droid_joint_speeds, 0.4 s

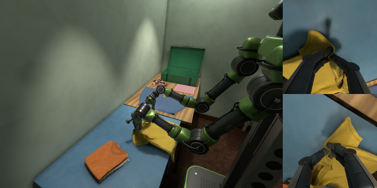R joints -10 23 88 18 -70 159, 661 -81 79, 4 8 -100, -85 -52 -8, 0, tips 0 -8 146, 12 1 146, -12 4 148. L joints -1 22 90 24 -74 151, 661 159 80, 4 -8 -100, 84 -53 8, 0, tips 0 5 146, 12 -4 147, -12 -4 147. Torso joints 579. Base. Camera 333 808 742, 37 -81 -46, -90 -43 2

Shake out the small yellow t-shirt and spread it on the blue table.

[0.00, -0.02, 0.04, 0.00, -0.01, 0.01, 1.00, 0.000, 0.000, 0.000, 0.000, 0.000, 0.000, 0.000, 0.000, 0.000, 0.00, -0.02, 0.05, 0.00, -0.02, 0.01, 1.00, 0.000, 0.000, 0.000, 0.000, 0.000, 0.000, 0.000, 0.000, 0.000, 0.000, 0.182, 0.000, 0.000]
